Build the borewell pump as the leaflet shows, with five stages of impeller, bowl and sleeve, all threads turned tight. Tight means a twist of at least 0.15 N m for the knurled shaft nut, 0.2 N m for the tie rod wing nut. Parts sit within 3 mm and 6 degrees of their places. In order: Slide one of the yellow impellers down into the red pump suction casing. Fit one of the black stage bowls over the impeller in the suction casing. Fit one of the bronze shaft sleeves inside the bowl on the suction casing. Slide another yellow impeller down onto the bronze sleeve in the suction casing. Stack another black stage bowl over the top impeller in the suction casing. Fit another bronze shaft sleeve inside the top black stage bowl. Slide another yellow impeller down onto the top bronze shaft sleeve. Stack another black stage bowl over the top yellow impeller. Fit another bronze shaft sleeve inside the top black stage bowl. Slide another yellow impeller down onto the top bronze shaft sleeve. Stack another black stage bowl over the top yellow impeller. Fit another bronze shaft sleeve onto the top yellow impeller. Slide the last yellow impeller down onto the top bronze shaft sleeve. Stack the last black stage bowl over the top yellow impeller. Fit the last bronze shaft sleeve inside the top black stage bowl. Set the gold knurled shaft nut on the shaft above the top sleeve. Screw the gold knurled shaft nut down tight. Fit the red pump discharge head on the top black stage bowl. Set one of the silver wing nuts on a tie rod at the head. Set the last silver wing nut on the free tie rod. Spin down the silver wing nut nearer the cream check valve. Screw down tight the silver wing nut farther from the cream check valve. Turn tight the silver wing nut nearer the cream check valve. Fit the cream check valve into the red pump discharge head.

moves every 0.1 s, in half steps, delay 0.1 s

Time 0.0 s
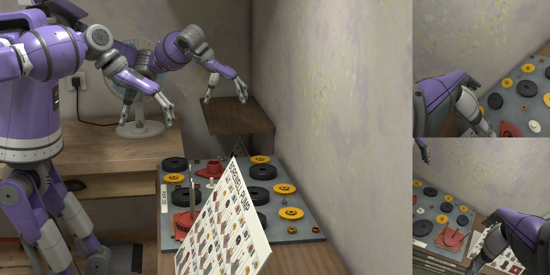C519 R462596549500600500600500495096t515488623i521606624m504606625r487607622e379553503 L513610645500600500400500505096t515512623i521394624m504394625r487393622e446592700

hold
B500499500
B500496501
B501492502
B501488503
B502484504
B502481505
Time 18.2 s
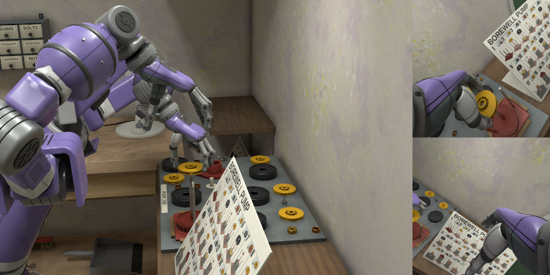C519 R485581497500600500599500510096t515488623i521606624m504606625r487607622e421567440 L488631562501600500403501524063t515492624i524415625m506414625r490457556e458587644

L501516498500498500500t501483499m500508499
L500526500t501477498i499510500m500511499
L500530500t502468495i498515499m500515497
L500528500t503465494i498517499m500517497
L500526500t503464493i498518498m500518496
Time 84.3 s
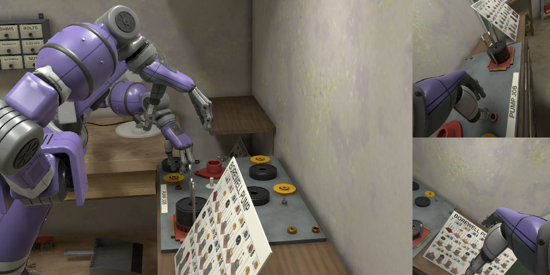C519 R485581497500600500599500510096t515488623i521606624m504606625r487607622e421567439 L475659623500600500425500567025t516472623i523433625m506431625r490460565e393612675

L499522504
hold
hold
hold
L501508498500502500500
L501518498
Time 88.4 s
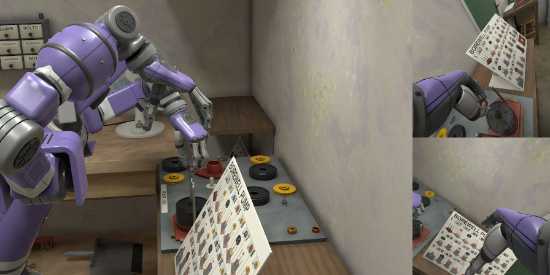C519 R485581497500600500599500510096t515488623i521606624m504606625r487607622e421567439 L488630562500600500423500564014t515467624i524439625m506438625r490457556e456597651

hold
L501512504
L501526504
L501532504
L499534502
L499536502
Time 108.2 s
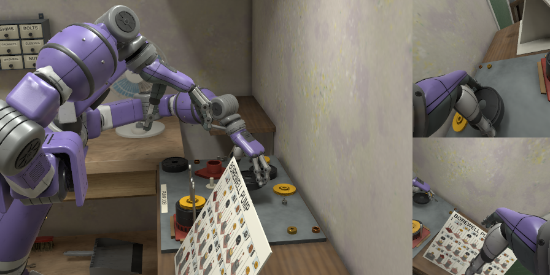C519 R485581497500600500599500510096t515488623i521606624m504606625r487607622e421567439 L527654597500600500425500566090t515508624i524401626m506403626r490459558e451616658

L444436451499498502500i499508501r500499498
L445436449
L445440447
L442444446500500500500t502481503i499508501r500499499
L438450445500498500500
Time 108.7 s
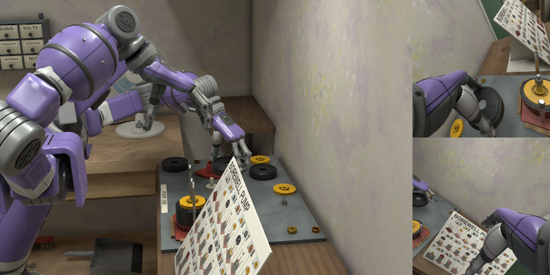C519 R485581497500600500599500510096t515488623i521606624m504606625r487607622e421567439 L512637584500600500425500566090t515508624i523401626m506403626r490458556e451608658

L433458439e512468487
L433470439e514468481
L433480439e514468481
L436488442499498502500
L452496458
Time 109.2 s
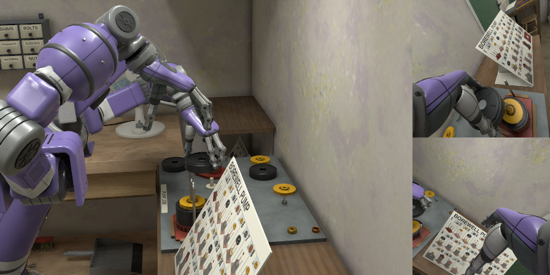C519 R485581497500600500599500510096t515488623i521606624m504606625r487607622e421567439 L494629567501600500424500565090t515508624i523401626m506403626r490457555e454600654

L471500472
L485500487
L495500496
hold
hold
L501514496
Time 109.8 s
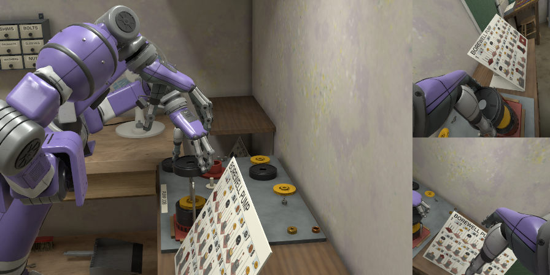C519 R485581497500600500599500510096t515488623i521606624m504606625r487607622e421567439 L488628562500600500423500564090t515508624i523401626m506403626r490457555e456597651

L504530495
L503554497t500482503i500508501
L500572500
L500576500
L500566500e498530508
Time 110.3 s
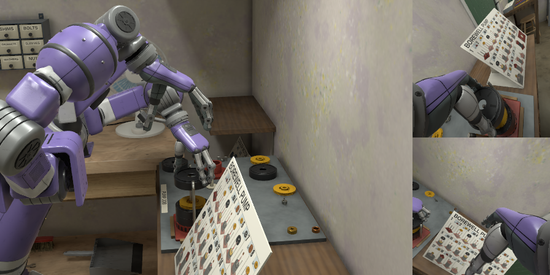C519 R485581497500600500599500510096t515488623i521606624m504606625r487607622e421567439 L488640561500600500423500564090t515508624i524401626m506403626r490457555e457604651

L500552500
L500536500
L500526500
L500516500
L500508500
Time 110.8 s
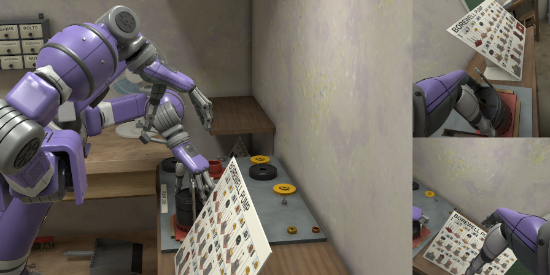C519 R485581497500600500599500510096t515488623i521606624m504606625r487607622e421567439 L488653561500600500423500564090t515508624i524402626m506403626r490457555e457610652

Lt502486503i499506501m500503500
Lt501495501i500502500m500501500
Lt500501500i500499500m500499500
Li500498500m500498500
Lt500501500m500497500
Lt500501500m500497500
Lt500502500m500497500
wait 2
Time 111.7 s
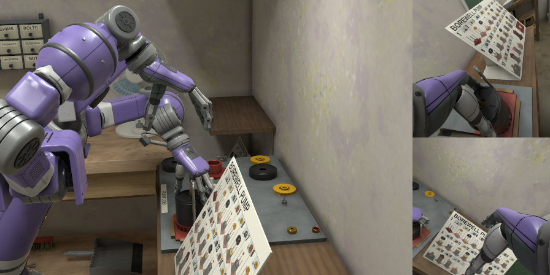C519 R485581497500600500599500510096t515488623i521606624m504606625r487607622e421567439 L488653561500600500423500564096t514512623i524400626m507399626r490457555e457611652

Li500498499
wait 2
Lt500499501i501497499
Li501496499
hold
Lt500499500
Li499500500
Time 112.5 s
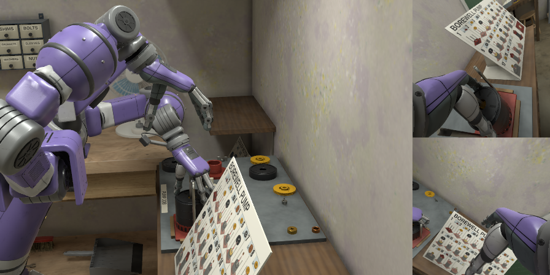C519 R485581497500600500599500510096t515488623i521606624m504606625r487607622e421567439 L488654561500600500423500564096t514512623i524399626m507398626r490457555e457611652

Li499500500m500497500r500501503
Lt500501500i500498500m500496500r500502506
Lt501501500i500497499r500502508
Li500497499
Li500497499r500500504
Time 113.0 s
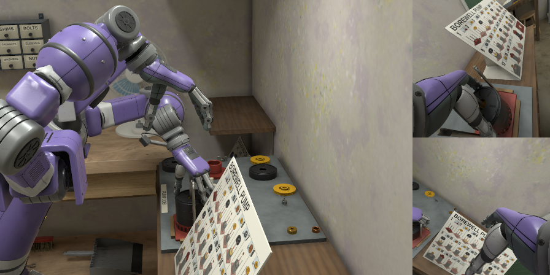C519 R485581497500600500599500510096t515488623i521606624m504606625r487607622e421567439 L488654561500600500423500564096t514512623i524397625m507394626r490459561e457611652

Lr500500503
hold
L500498500
L500484500
L500464500
L500436500
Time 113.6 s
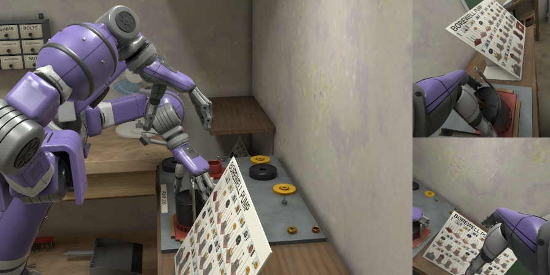C519 R485581497500600500599500510096t515488623i521606624m504606625r487607622e421567439 L488652561500600500423500564096t515512623i524395624m507394626r490460566e457610652

L499412502t500492502i500503501m500502500
L505404512t500487501i500508501m500508499
L511414524500502500500t500485501i500511501m500511499e482458509
L523444547500514500500t500489500i500511500m500511500e468484528
L535474570500526500500t500489500i500510500m500512500
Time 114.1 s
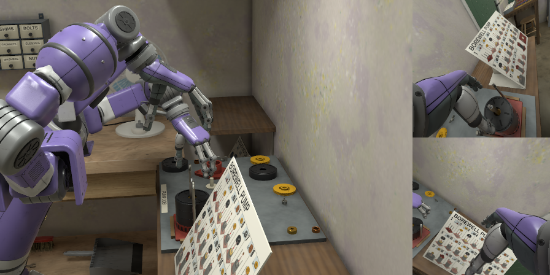C519 R485581497500600500599500510096t515488623i521606624m504606625r487607622e421567439 L490631564500600500424500565082t515500625i524403626m507402625r490460566e456600652

L541504584500528500500t500487500i500511500m500512500
L545522590500528500500t500487500i500511500m500512500
L544538587500528500500t500489500i500510500m500512500
L539550582500528500500t500491500i500511500m500512500
L538556579500528500500t500501500i500501500m500501500
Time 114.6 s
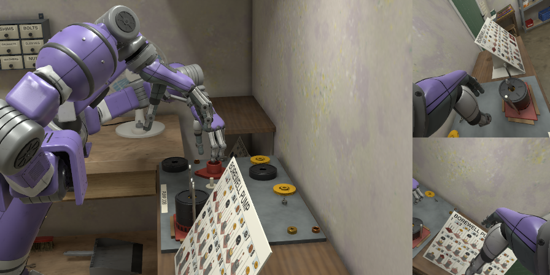C519 R485581497500600500599500510096t515488623i521606624m504606625r487607622e421567439 L500632586500600499442500582047t515482625i524420626m507420625r490460566e445607662

L538558579503526499500t500495499i500504499m500503499r500500499e487526508
L539562582503526499500t500498500i500505500m500504500r500501500e492524504
L540560580501526498500t500497499i500504499m500503499r500500499e500520500
L541558578501526498500t500491498i499506499m500505499r500500498
L536556572503524499500t500501500i500501500m500499500r500500501
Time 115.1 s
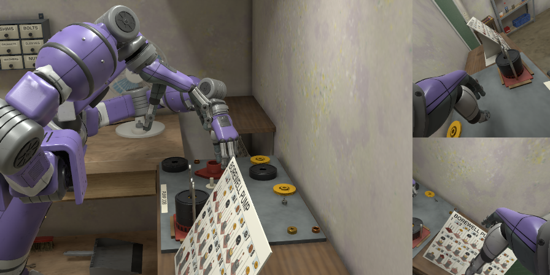C519 R485581497500600500599500510096t515488623i521606624m504606625r487607622e421567439 L511648607500600499464501593033t515477624i524428625m507428625r490460566e441615664

L528552557502520501500t500496500i500503500m500502500r500500501
L520550542500514500500t500504501i500500501m500500501
L511546524501508498500t500497500i500501500m500502500
L505538510t500503501i500499501m500501501
L503522503i500499500
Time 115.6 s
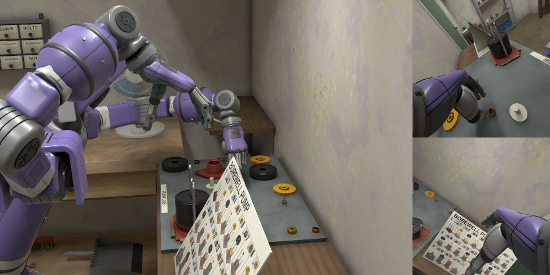C519 R485581497500600500599500510096t515488623i521606624m504606625r487607622e421567439 L518662621500600499479501598029t515474624i523431625m507430625r490460566e445621662

hold
Lt500501500
hold
L500500500
L500508500
L498516499
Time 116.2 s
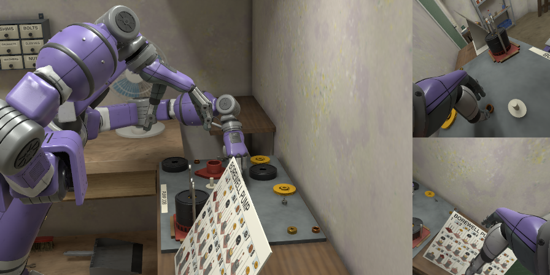C519 R485581497500600500599500510096t515488623i521606624m504606625r487607622e421567439 L518665622501600500479500598031t515476625i523430625m507430626r490460566e445622661

L498526499501500503500
L500530500
L500528500
L500520500
hold
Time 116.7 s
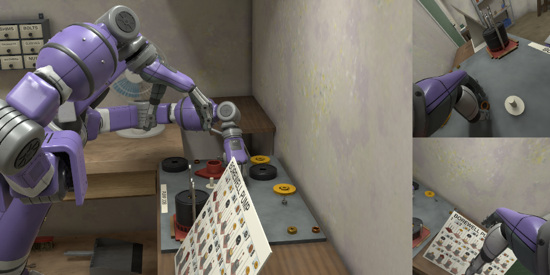C519 R485581497500600500599500510096t515488623i521606624m504606625r487607622e421567439 L518671622499600500479500598031t515476625i523430625m507430626r490460566e445625661

L500504500
Lt500497500i500503500m500503500
Lt500491500i500508500m500509500
Lt500496500i500505500m500503500
Lt500494498i500503499m500503498r500500499
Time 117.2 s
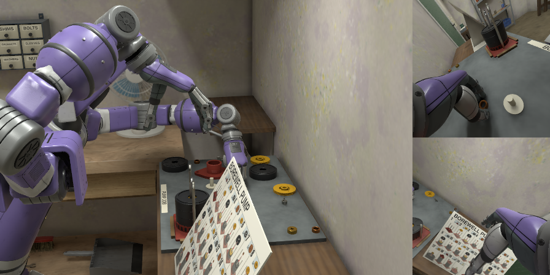C519 R485581497500600500599500510096t515488623i521606624m504606625r487607622e421567439 L518672622499600500479500598024t515473625i523433626m507434626r490460566e445625661

Lt500499500i500502500m500503500r500500501
Lt500497500i500504500m500505500
Lt500503500m500499500r500500501
Lt500499500i500501500m500501500
Lt500492498i500501499m500503498r500500498
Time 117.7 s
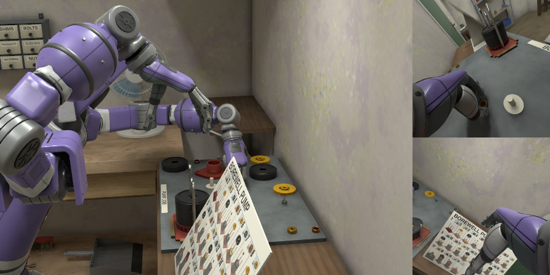C519 R485581497500600500599500510096t515488623i521606624m504606625r487607622e421567439 L518672622499600500479500598017t515470625i524439625m507438626r490460567e445625661

Lt501489497i499503498m499506498r500500497
L500496500t500492498r500500497
L500484500t500492498i499504499r500500497
L499466497r500500497
L493446487500498500500r500500497e498472506
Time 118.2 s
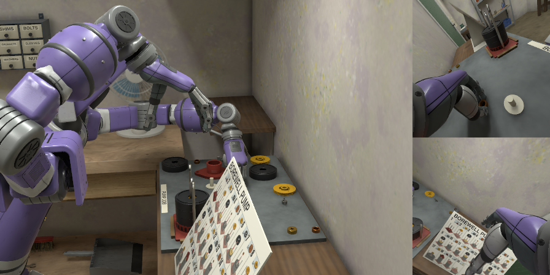C519 R485581497500600500599500510096t515488623i521606624m504606625r487607622e421567439 L518671622499600500479500598015t515468624i523439625m506438625r490460563e445625661

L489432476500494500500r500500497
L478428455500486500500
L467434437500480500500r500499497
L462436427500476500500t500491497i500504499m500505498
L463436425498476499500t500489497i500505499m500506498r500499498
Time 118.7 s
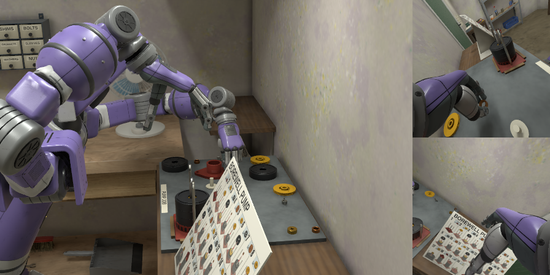C519 R485581497500600500599500510096t515488623i521606624m504606625r487607622e421567439 L513654612500600501470499595015t515469624i523439625m506439625r490459559e442618664

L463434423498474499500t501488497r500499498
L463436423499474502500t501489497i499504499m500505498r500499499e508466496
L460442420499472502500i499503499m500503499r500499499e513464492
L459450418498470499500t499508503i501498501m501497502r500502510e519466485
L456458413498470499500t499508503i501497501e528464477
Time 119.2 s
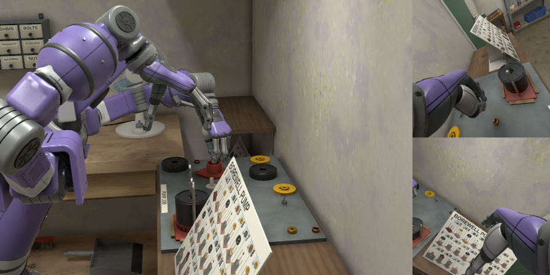C519 R485581497500600500599500510096t515488623i521606624m504606625r487607622e421567439 L503637592500600501448499585000t516456621i523444624m506445623r490458556e443610664

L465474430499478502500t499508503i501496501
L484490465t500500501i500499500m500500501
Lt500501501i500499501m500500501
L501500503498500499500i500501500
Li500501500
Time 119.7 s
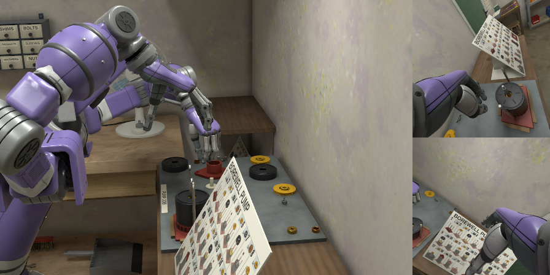C519 R485581497500600500599500510096t515488623i521606624m504606625r487607622e421567439 L496631578499600501435499576007t515463624i524441625m507442625r490460566e448604660

L500500500i500501500
L502496501t500505500i500496501m500496500
L503482505t500510500i500490501m500490500
L509480518500504500500t500511500i500489500m500489500
L522500538500516500500
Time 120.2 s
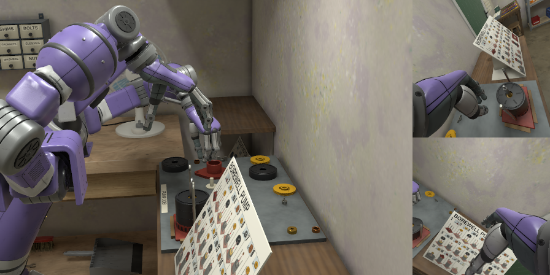C519 R485581497500600500599500510096t515488623i521606624m504606625r487607622e421567439 L496630579500600500435500576016t515469625i524438626m507438626r490460566e447604660

L529532553500524500500
L528564551500522500500
L525586546500518500500
L524594543500516500500
L521592540500516500500e487534507
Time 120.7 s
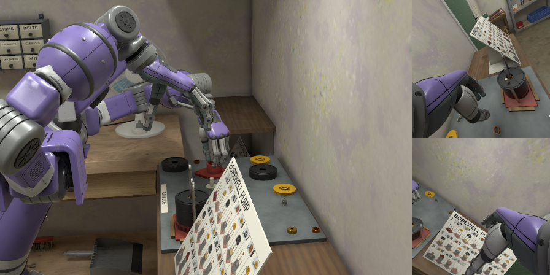C519 R485581497500600500599500510096t515488623i521606624m504606625r487607622e421567439 L503640590500600500449500586031t515476625i524430625m507430626r490460566e443612663

L518590537500516500500e487528507
L514582528501512498500
L508562515
L503536505
L502514501
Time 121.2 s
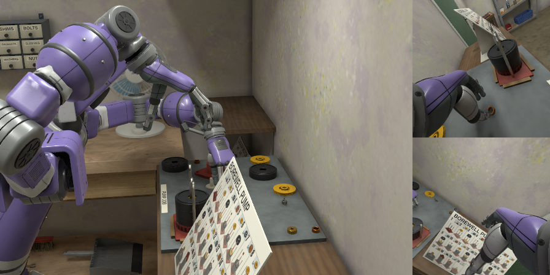C519 R485581497500600500599500510096t515488623i521606624m504606625r487607622e421567439 L507663598500600500459500591031t515476625i524430625m507430626r490460566e441620665

L500504500
hold
hold
L500508500
L500518500
L500528500
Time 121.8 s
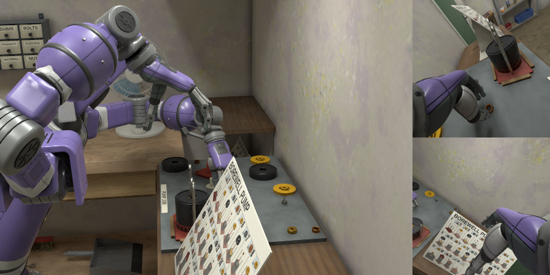C519 R485581497500600500599500510096t515488623i521606624m504606625r487607622e421567439 L507665599500600500459500591031t515476625i524430625m507430626r490460566e440621665

L500532500
L500528500
L500520500
hold
L500504500
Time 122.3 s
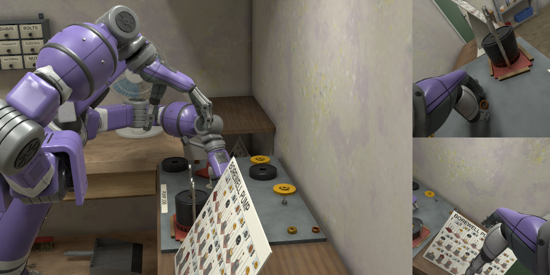C519 R485581497500600500599500510096t515488623i521606624m504606625r487607622e421567439 L507672599500600500459500591031t515476625i524430625m507430626r490460566e440624664

Lt500496500i500503500m500504500
Lt500494500i500508500m500509500
Lt500493500i500511500m500511500
Lt500493500i500505500m500506500
L500502500499500502500t500493500i500505500m500504500
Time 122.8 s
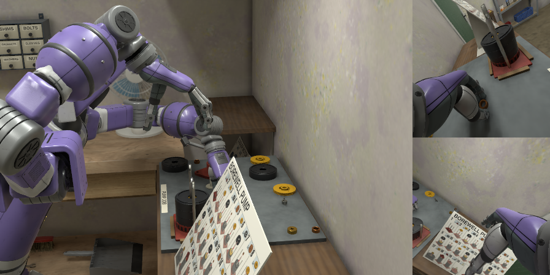C519 R485581497500600500599500510096t515488623i521606624m504606625r487607622e421567439 L507672599500600500459500591021t515474625i524437626m507438626r490460566e440624664

Lt500492499
L501502498t501493498i500502499m500503498
Lt501488496i499504498m499505497r500500498
L501500498t501492498i499503499m499504498r500500497
L500486500t501488497i499505499m499506498
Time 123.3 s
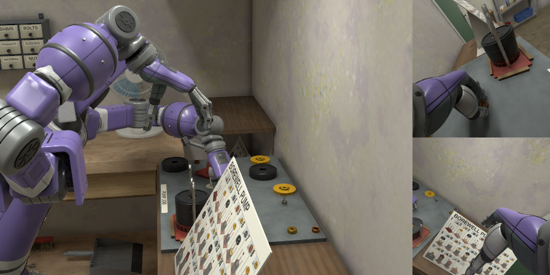C519 R485581497500600500599500510096t515488623i521606624m504606625r487607622e421567439 L507673599500600500459500591015t515471625i524440625m507441625r490460566e440624664

L499464497t501485496i499507498m500508497r500500497
L495438488500496500500t501490497i499506498m500506498r500500497
L488420477500492500500m500505498e506466500
L479412460500486500500i499505498r500500497e506460500
L471414447500482500500e512460495
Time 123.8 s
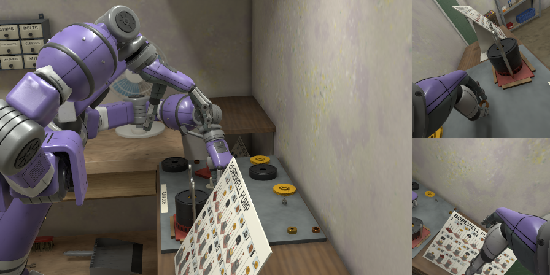C519 R485581497500600500599500510096t515488623i521606624m504606625r487607622e421567439 L506661596500600500457500590014t515470625i524441625m506441625r490460561e441620664

L471418440500480500500t500488496r500499497e520464490
L471418440500478500500t501486496i499506498m500506497e523462486
L466420435500474500500t501485496i499507498m500507497r500499498e530454478
L461432429499472502500r500499499e534450473
L459450422499472502500r500499499e541454465
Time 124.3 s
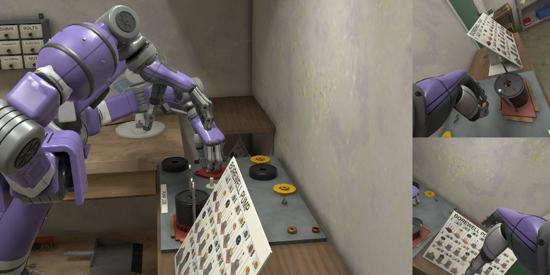C519 R485581497500600500599500510096t515488623i521606624m504606625r487607622e421567439 L498638580500600500440500580014t515470624i524440625m507441625r490459557e446609661

L460468420500474500500r500499499
L468484435500480500500
L477496459498486499500
L488500479498492499500
Lt500488497i498506498m499506497r500499500
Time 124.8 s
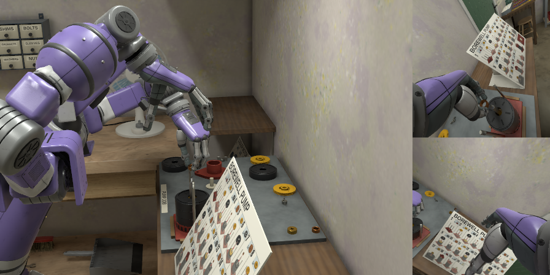C519 R485581497500600500599500510096t515488623i521606624m504606625r487607622e421567439 L489630563500600500424500565014t515470624i524441625m507441625r490458556e456599651

Lt500490498i498505498m499505498
hold
L500502500
L502514501t501489497
L502526501
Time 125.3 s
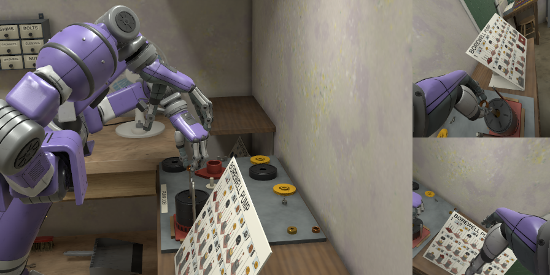C519 R485581497500600500599500510096t515488623i521606624m504606625r487607622e421567439 L488630562500600500424500565014t515470625i523440625m506441625r490457556e457599651

L502532501
L500536500
L500534500
L500536500
L500544500
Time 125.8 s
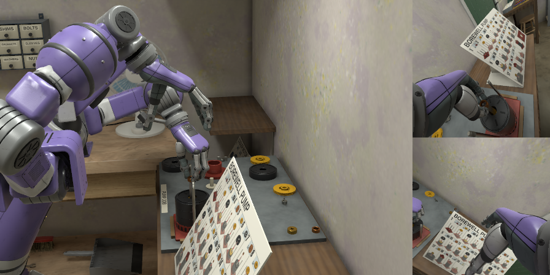C519 R485581497500600500599500510096t515488623i521606624m504606625r487607622e421567439 L488639562500600500424500565014t515470625i523440625m506441625r490457556e457604651

L500550500
L500540500e500518500
L500528500t500490497e500510500
L498512499e497502501
L498504499t500492498i500504499m500504498
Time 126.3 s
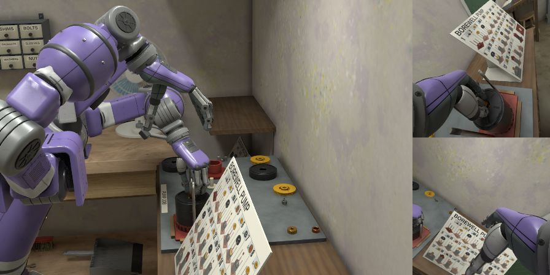C519 R485581497500600500599500510096t515488623i521606624m504606625r487607622e421567439 L488649562500600500424500565014t515470625i523440625m506441625r490457556e457609652

Lt500497500i500501500m500501500
Lt500501500i500499500m500499500
Li499499500m500499500
Lt500502500i500498500m500498500
Lt500503500i500498500m500498500
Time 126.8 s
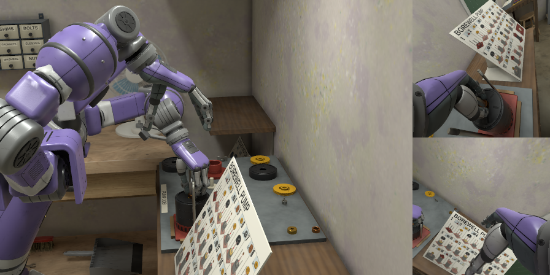C519 R485581497500600500599500510096t515488623i521606624m504606625r487607622e421566439 L488650562500600500424500565016t514471625i523439625m506440626r490457556e457609652

Lt500507500i500494500m500492500r500501502
Lt501510500i500491500m500488500r500501505
Lt501510500i500491500m500488499r500501505
Lt501508500i500493500m500491499r500501505
Li500495500m500497500r500501505
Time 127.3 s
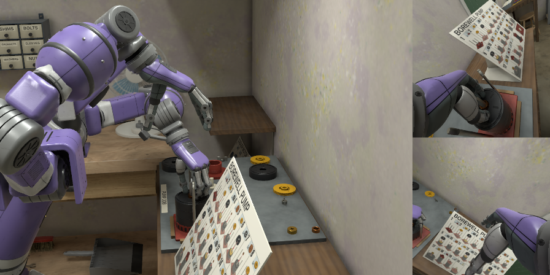C519 R485581497500600500599500510096t515488623i521606624m504606625r487607622e421566439 L488650562500600500424500565034t515479624i523431625m506429625r490458560e457609652

Lt500499500i501498500m500501500r500502505
Lt500494500i500501500m500501500r500501503
Lt500488499i500504500m500503500r500500499
Lt501483497i499507499m500505499r500500497
hold
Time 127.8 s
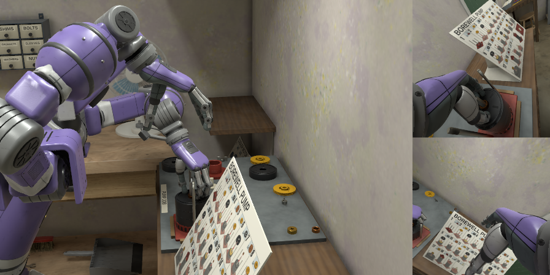C519 R485581497500600500599500510096t515488623i521606624m504606625r487607622e421566439 L488650562500600500424500565035t515478624i523429625m506427625r490460565e457609652

L500496500t501493498i500504499m500504499r500500497
L499490502t499509502i501496501m500499501r500500503
L499488502t499512502
Lt499511502
L498498499t500503500
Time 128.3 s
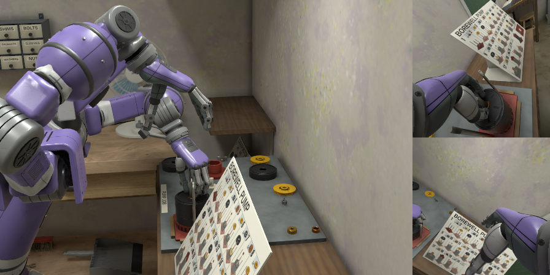C519 R485581497500600500599500510096t515488623i521606624m504606625r487607622e421566439 L488648562500600500424500565030t515475624i524431625m506430625r490460565e456609653

L498500499499500502500t500499500
hold
hold
L500484500t500504500i500496500m500495500
L500464500t500510500i500490500m500490500
